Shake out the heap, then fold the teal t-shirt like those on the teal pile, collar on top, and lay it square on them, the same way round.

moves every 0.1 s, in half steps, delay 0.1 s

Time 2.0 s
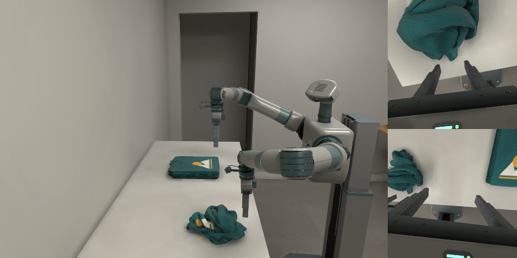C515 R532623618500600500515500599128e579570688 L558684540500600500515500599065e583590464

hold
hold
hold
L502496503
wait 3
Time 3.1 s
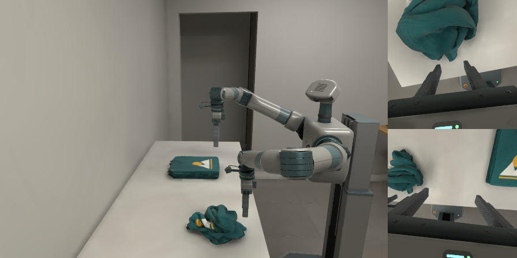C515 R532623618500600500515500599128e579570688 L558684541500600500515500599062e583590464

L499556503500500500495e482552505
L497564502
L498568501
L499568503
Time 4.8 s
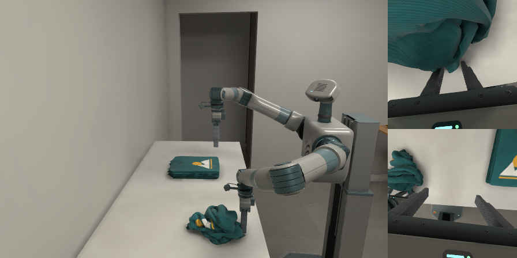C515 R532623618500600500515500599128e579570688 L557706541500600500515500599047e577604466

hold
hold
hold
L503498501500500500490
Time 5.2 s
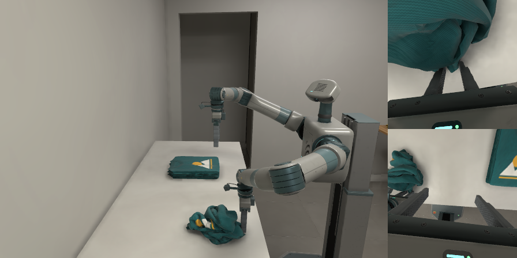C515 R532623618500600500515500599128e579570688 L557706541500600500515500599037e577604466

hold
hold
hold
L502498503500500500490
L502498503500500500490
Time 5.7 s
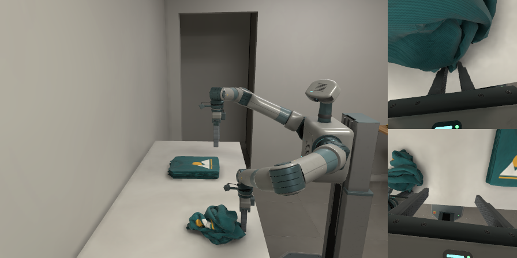C515 R532623618500600500515500599128e579570688 L557706541500600500515500599017e577604466

hold
hold
L503498501500500500491
hold
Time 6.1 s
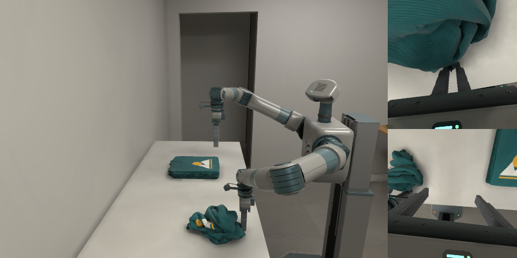C515 R532623618500600500515500599128e579570688 L557706541500600500515500599013e577604466

L503498501500500500503
hold
L501498502500500500495
L501498502500500500495
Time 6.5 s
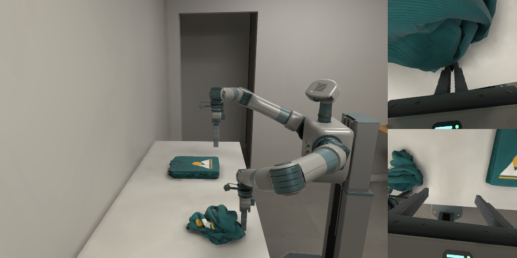C515 R532623618500600500515500599128e579570688 L557706541500600500515500599007e577604466

hold
hold
hold
L503498501500500500490
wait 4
R504498502498498504500 L501478502
R503496505497496507496 L499454503
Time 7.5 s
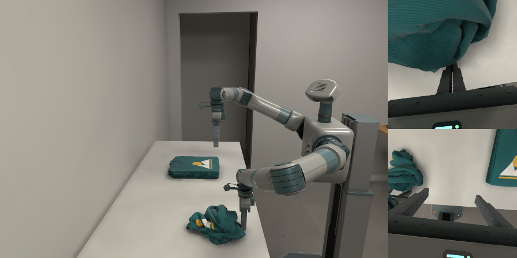C515 R532623618500600500515500599128e579570688 L557706541500600500515500599004e577604466

R504494509496492512500 L498422504e511458498
R505494511495490515500 L496398505e516444495
R506494513495490518500 L493384507500500504500
R505492511495490518495 L488380508500500507500
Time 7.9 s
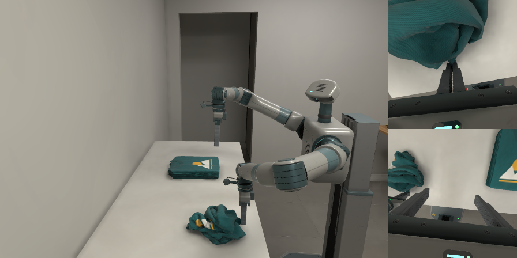C515 R532623619495600498512502599124e580570691 L556697541500600500515500599004e579599465

R505492511496488519500 L480380510500500512500
R505492511494488520500 L473380510501500513500
R503494512493488519500 L467382512501500513500e517446501
R503494512493488519495 L465382513501500513500e515446505
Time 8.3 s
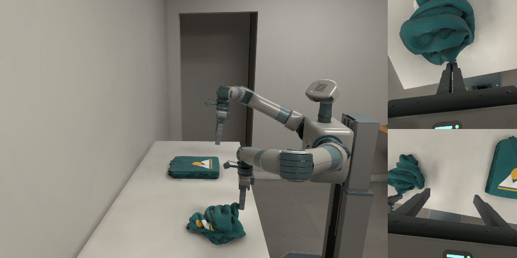C515 R532622620485599495505506600119e583570697 L553677543495600501515500599004e583590464

R505494511495488518500 L462384515501500513500e511446510
R505492511495488518500 L460384516501500513500e509450513
R505492511495488518500 L459384514501500513500e507452515
R505492511493488519495 L460384516501500513500e506452517
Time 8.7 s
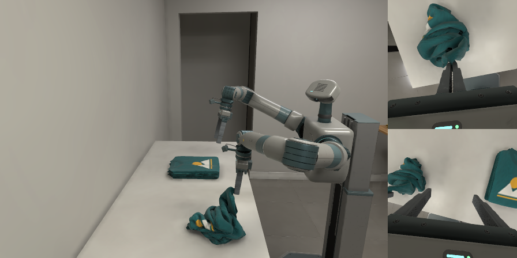C515 R532621622475596491498509600114e586570704 L547659545488599502515500599004e586582464

R505492511493488519500 L462382515503500515500e510452515
R505492511493488519500 L466382517503500515500
R506490513495490518500 L469380515503502515500
R507490510495490518495 L474380515502502518500
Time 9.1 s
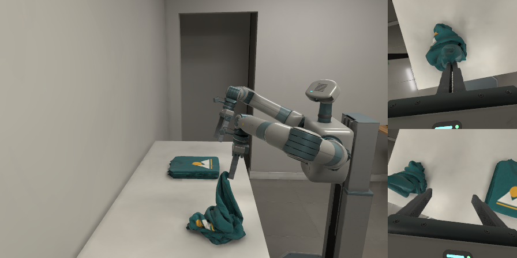C515 R533620624466593485490512599109e589572711 L540640547480598503515499599004e588574466

R505490511495490518500 L475378514503502519500e518454512
R505492508496488519497 L478378514505504523500
R505492511496488519500 L481376515507504526500
R507492510493488519500 L481376515508506528500
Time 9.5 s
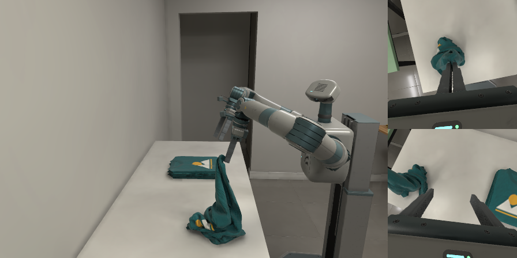C515 R533619625458588481483513598101e592574717 L536621549470595506516499599004e590566468

R505492511493488519500 L481376515508506528500
R507492510493488519495 L481376515508506528500e522466508
R507490510495488518500 L482376516506506527500e521464510
R507490510495488518500 L482374516506506527500e521464510
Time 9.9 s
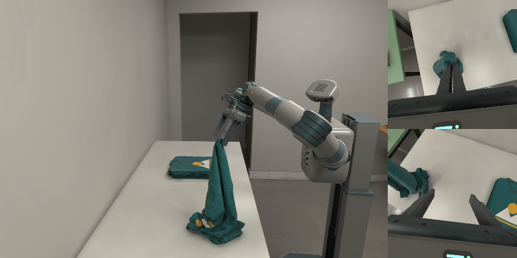C515 R533618627450583475475514596096e595577723 L532601551457590511520497598004e594562468

R507490510495488518500 L483372518507506529500e518468512
R507490510494488520495 L484372515508506528500e516470511
R507492510493488519500 L484374515508506528500e515470512
R507490510495488518500 L485374514508506528500e513470513
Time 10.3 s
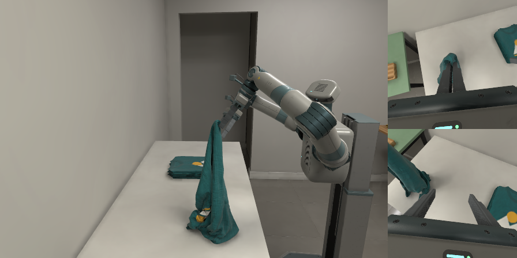C515 R534616628443575468466514593091e600581730 L529578554443580517524497597004e599555470

R507490510495488518500 L486372516508506528500e513470516
R507490510496488519495 L486372516508504528500e511472517
R508490509493488519500 L488372515508506528500e512472518
R508490509493488519500 L489372516507506529500
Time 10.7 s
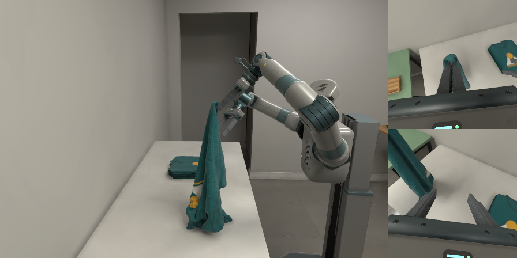C515 R535615630438569463459512590086e602584734 L526560556434572522527496596004e601551472

R508490509493490519500 L489370516507506529500
R508490509496488519495 L491372515507504529500
R507490510496488519500 L491372515508504528500e508472523
R508488509495488518500 L493370514508506528500e510472522
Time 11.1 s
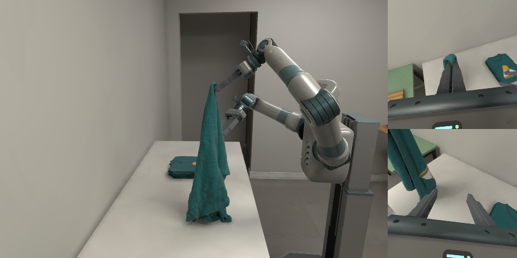C515 R536614631434560456451510587081e608590741 L524537559424559527531496595004e603545476

R508488509493488519500 L494370516508506528500e509472525
R510488508493488519495 L495370515508506528500e506474527
R508490509493488519500 L495370515508506528500e504474528
R508490509495488518500 L495370515508506528500e505474530
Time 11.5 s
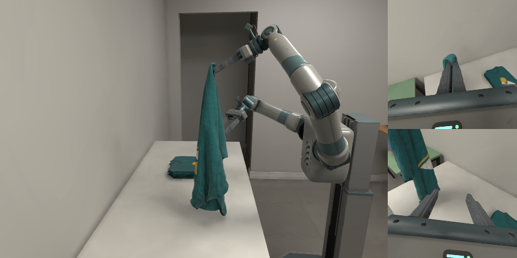C515 R537612632431553450445508583076e611593744 L522519561418547531534497594004e604541480

R508490509496488519500 L497370514507506529500e503474531
R510490508496488519495 L500370514507504529500e503474534
R508490509493490519500 L501370513507504529500e501474535
R510488508493490519500 L503374515508504528500e502474537
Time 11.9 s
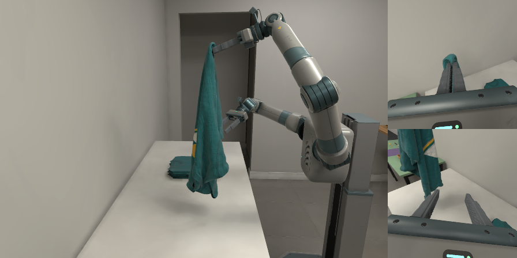C515 R538611634430543443439504579071e617599750 L521496563412532536538498593004e605535487

R507490507494490516500 L503392512508504523500e502478532
R508492505496492512500 L504416509506504520500
L502448503
hold
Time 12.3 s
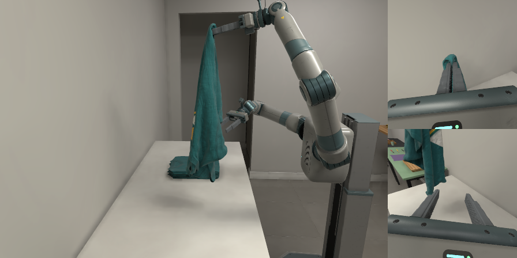C515 R538610635429535439435501576071e621602752 L521481565410521539539500592004e606532491

hold
R502498499501500502500
hold
R503498501
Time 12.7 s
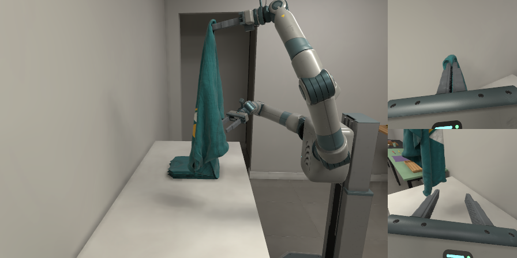C515 R539610635429534438434500575071e621603752 L521478566410518539540500592004e606531491

hold
hold
R504496500 L505500497
hold
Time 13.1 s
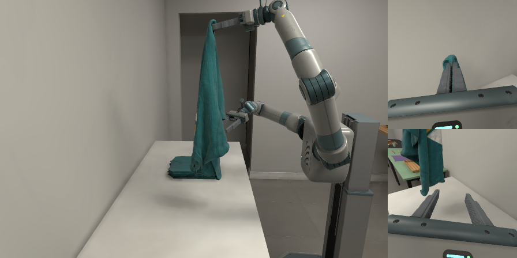C515 R539610636429534438434500575071e622603752 L521478566410518539540500592004e606532491

hold
hold
hold
hold
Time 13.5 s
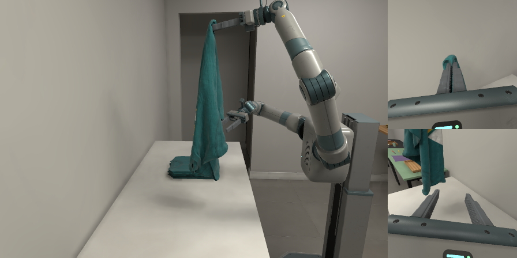C515 R539609636429534438434500575071e622603753 L521478565410518539540500592004e606532491

hold
hold
hold
hold
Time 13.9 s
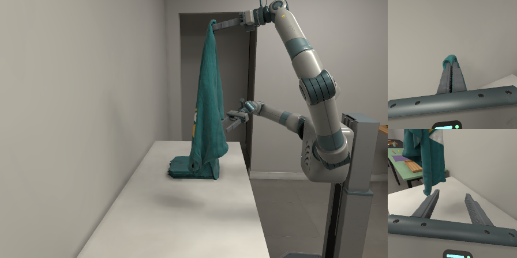C515 R539609636429534438434500575071e622603753 L521478565410518539540500592004e606532491

hold
hold
hold
hold
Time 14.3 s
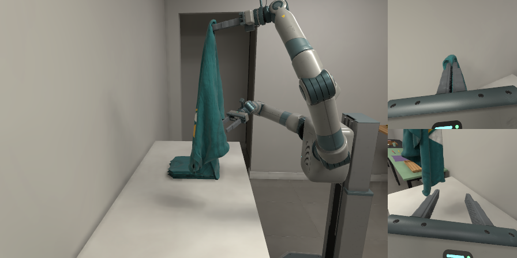C515 R539609636429534438434500575071e622603753 L521478565410518539540500592004e606532491

hold
hold
hold
hold
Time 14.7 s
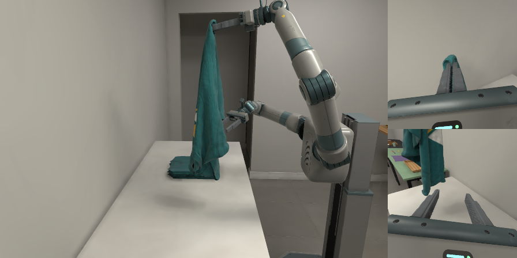C515 R539609636429534438434500575071e622603753 L521478565410518539540500592004e606532491

hold
hold
hold
hold
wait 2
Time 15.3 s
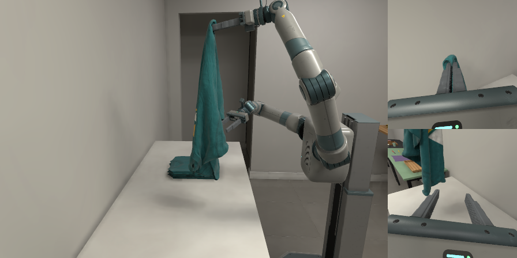C515 R539609636429534438434500575071e622603753 L521478565410518539540500592004e606532491

hold
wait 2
R504496495 L502496496501496502500
R503494491500498500503 L500496493501490502500
R504490483498496501500 L495496489501482502500
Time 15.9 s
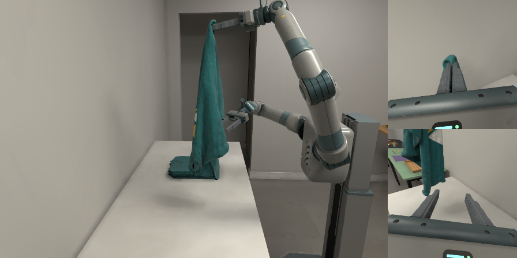C515 R539609635429534438434500575072e622603752 L521478565409518538539500592004e606532491

R503488479498494501500 L493498485500476500500
R504488476498494501500 L492498484500474500500
R504486476498494501504 L493496485500472500500
R504486476498494501500e486488490 L492498484500470500500
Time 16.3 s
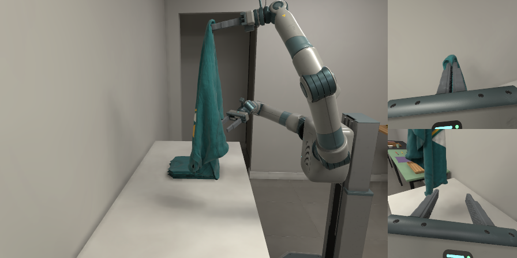C515 R539608632431534436432500573078e620602751 L519478563405518527527500596004e607530493

R504486476498494501500 L492496484499470503500e494486535
R504488476498494501500 L494498483499470503500e491488534
R504488476498494501504 L494498483501472502500
R503486475 L491498482500470500500
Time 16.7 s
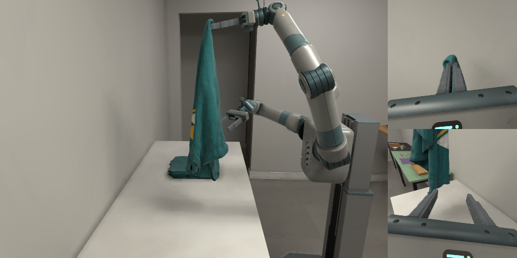C515 R539606629433533433430500571082e618600750 L518478561402517511511500599004e608527498

R503486475499494503500 L494498483500470500500
R504486476 L495496482500470500500
R504486476498494501504 L496496483500470500500
R505486475498494501500 L495496482501470502500
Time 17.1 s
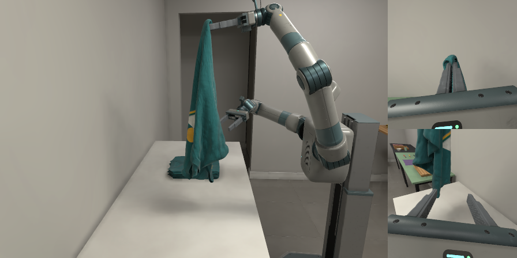C515 R539604625435532431428500569086e615600748 L516478558402518495495500600004e608524504

R504486473498494501500 L495498484498470501500
R504488476498494501500 L495498482498470501500
R504486476498494501504 L496498483498472501500
R504486476499494503500 L496498483501472502500
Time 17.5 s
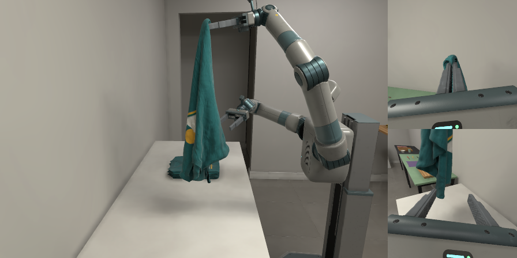C515 R539602621437531429425501567090e612599746 L514478556404518479479500598004e608521511

R504486473499494503500 L496498483501470502500e498488552
R504488473498494501500 L496498483500470500500e496488557
R504488476498494501505 L496496483500470500500e495490558
R504486476498494501500 L497496485500472500500e490494559
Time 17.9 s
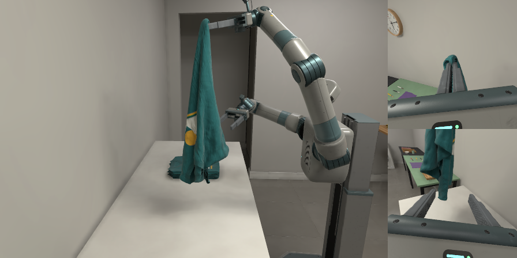C515 R540600617439530427423500564095e610598744 L513478553408518464463500593004e608519519

R504486476 L496498483500470500500e490498561
R504486473498494501500 L498498482498470501500
R504488473498494501504 L498498482498470501500
R504488476498494501500 L499498484499470503500
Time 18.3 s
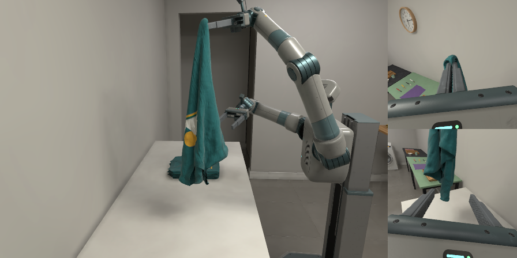C515 R540598613441529425421500562099e607597742 L512478551415518450449500586004e607518528

R504486476499494503500 L499498484501472502500
R503488479 L500498486501476502500
R504490483498496501500 L501498490500482500500
L503498491498488501500
